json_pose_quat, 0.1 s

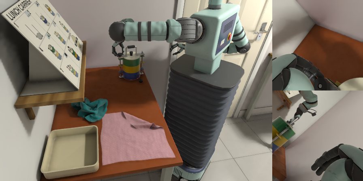R 302 -173 120, 59 41 -70, 58 39 72, 22, tips 13 22 105, 18 56 106, 4 56 105. L 491 208 188, -17 -16 -97, -72 -66 23, 24, tips 13 -21 105, 18 -57 106, 4 -57 106. Base. Camera -336 1055 753, 51 -63 -59, -77 -63 1
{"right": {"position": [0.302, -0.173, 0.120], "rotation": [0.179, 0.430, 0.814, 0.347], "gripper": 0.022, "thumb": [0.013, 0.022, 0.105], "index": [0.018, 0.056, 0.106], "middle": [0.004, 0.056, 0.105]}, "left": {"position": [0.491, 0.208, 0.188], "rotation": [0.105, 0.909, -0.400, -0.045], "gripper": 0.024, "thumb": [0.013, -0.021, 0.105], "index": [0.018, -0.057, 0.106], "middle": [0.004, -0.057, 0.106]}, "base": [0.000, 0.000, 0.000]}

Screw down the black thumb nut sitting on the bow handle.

{"right": {"gripper": 0.021, "thumb": [0.012, 0.022, 0.105], "index": [0.017, 0.056, 0.105]}, "left": {"position": [0.490, 0.208, 0.188], "rotation": [0.098, 0.843, -0.525, -0.060], "gripper": 0.006, "thumb": [0.014, -0.036, 0.100], "index": [0.017, -0.046, 0.102], "middle": [0.004, -0.052, 0.103]}}
